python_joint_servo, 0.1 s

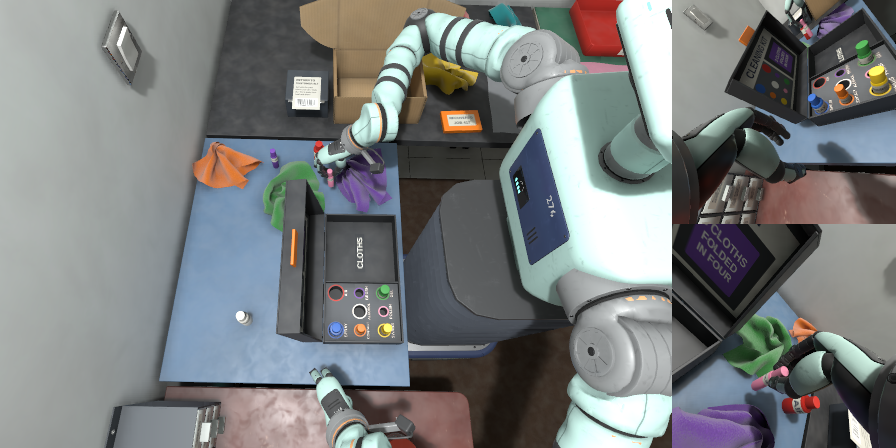R joints 41 61 -51 131 59 -98 103, 425 -195 101, 0 0 -100, 100 0 0, 6, tips 13 29 104, 17 49 105, 3 46 104. L joints 16 58 -5 115 104 -87 0, 421 288 131, 1 0 -100, -57 82 -1, 40, tips 13 -13 105, 18 -66 106, 3 -66 105. Torso joints 267. Base. Camera 429 262 870, -2 -39 -92, -100 1 2
right.servo_j([0.711, 1.059, -0.886, 2.286, 1.027, -1.710, 1.793])
right.gripper.move(0.006)
right.move_thumb(0.013, 0.029, 0.104)
right.move_index(0.017, 0.049, 0.105)
right.move_middle(0.003, 0.046, 0.104)
left.servo_j([0.276, 1.020, -0.090, 2.013, 1.817, -1.519, 0.005])
left.gripper.move(0.040)
left.move_thumb(0.013, -0.013, 0.105)
left.move_index(0.018, -0.066, 0.106)
left.move_middle(0.003, -0.066, 0.105)
torso.move(0.267)
base.move(0.000, 0.000, 0.000)

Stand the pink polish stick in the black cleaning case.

right.servo_j([0.778, 1.014, -0.893, 2.345, 1.134, -1.873, 1.911])
right.gripper.move(0.001)
right.move_thumb(0.014, 0.034, 0.103)
right.move_index(0.017, 0.044, 0.103)
right.move_middle(0.004, 0.046, 0.104)
left.servo_j([0.276, 1.020, -0.089, 2.012, 1.818, -1.519, 0.004])
left.gripper.move(0.041)
left.move_index(0.018, -0.065, 0.106)
